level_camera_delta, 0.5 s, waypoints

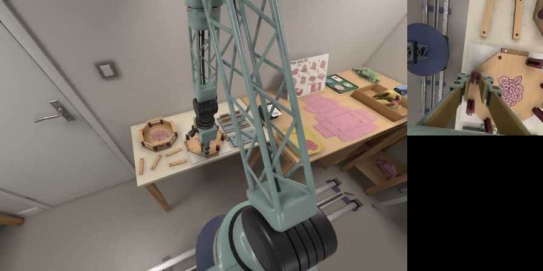R 6 747 489, 0 100 0, -37 0 93, 21. Camera 807, 0 78 63, 100 0 0

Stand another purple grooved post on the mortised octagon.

R500501500500500500515
